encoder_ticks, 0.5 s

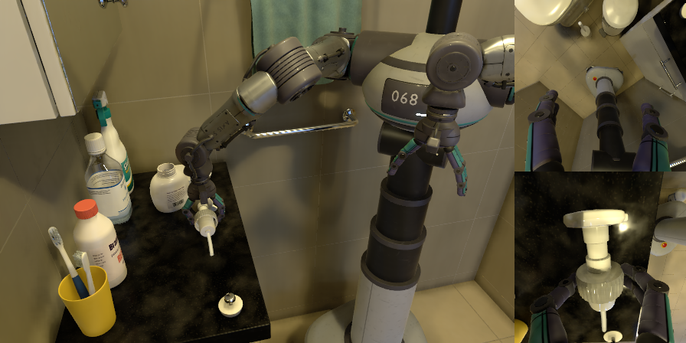R joints 102 -7 -45 87 -110 48 -26, 340 -328 62, -2 -2 -100, -74 67 0, 43, tips 0 -28 96, 8 27 97, -8 27 97. L joints 119 30 78 116 113 82 -8, 271 66 251, 0 0 -100, 0 -100 0, 83, tips 0 50 96, 8 -49 97, -8 -49 97. Torso joints 362. Camera 792 121 555, -70 -48 -52, -55 84 -4
3205,1971,1534,3043,798,2592,1756,43,0,-28,96,8,27,97,-8,27,97,3397,2385,2930,3371,3337,2976,1960,83,0,50,96,8,-49,97,-8,-49,97,362

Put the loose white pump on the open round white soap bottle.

3257,1841,1361,3030,577,2758,1926,28,0,3,85,8,0,89,-8,-1,89,3397,2385,2930,3371,3337,2976,1960,83,0,50,96,8,-49,97,-8,-49,97,362
